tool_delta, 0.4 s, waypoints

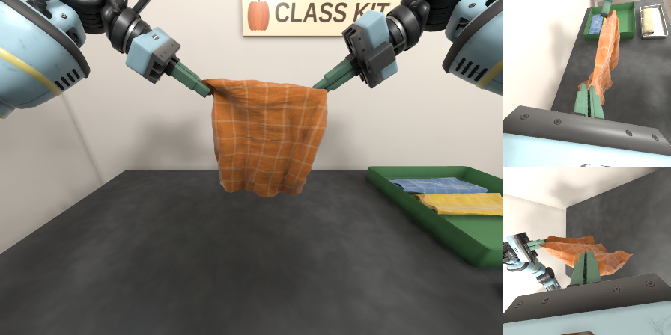R 146 5 392, -73 63 25, 68 68 28, 3. L -103 5 395, 74 61 28, 5 37 -93, 2. Base. Head 0 26. Camera 346, 0 44 90, 100 0 0

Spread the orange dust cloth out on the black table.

R502494497502500500497 L500497491498501503498 B500500500
